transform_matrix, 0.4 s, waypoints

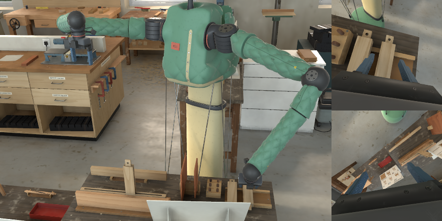R 641 -295 676, 0 0 -100, 0 100 0, 110. L 399 548 72, -51 -24 -82, -42 91 0, 68. Base. Camera 1814 1067 1231, -73 -53 -44, -57 82 -4
right matrix: -1.000 0.000 -0.002 0.641 0.000 1.000 -0.002 -0.295 0.002 -0.002 -1.000 0.676; gripper: 0.110
left matrix: -0.747 -0.423 -0.513 0.399 -0.347 0.906 -0.242 0.548 0.567 -0.002 -0.824 0.072; gripper: 0.068
base: 0.000 0.000 0.000

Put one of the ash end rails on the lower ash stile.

right matrix: -1.000 0.000 -0.002 0.640 0.000 1.000 -0.002 -0.296 0.002 -0.002 -1.000 0.676
left matrix: -0.746 -0.423 -0.514 0.400 -0.347 0.906 -0.243 0.548 0.568 -0.003 -0.823 0.061; gripper: 0.064
